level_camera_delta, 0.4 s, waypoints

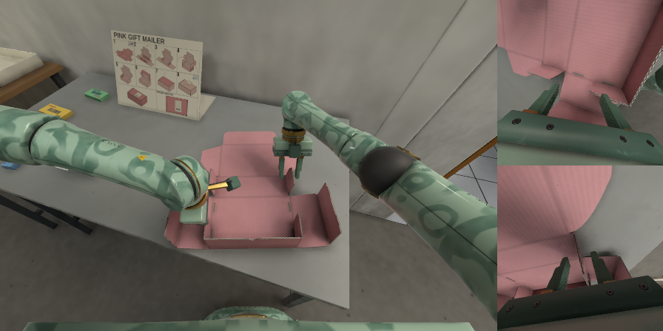R 131 526 374, 0 90 -44, 100 1 1, 40. L -114 475 241, -1 96 30, 2 30 -96, 77. Base. Head 0 52. Camera 1356, 0 79 62, 100 0 0

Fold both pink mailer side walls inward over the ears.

R499504505501500499500 L499507497500500500503 B500500500
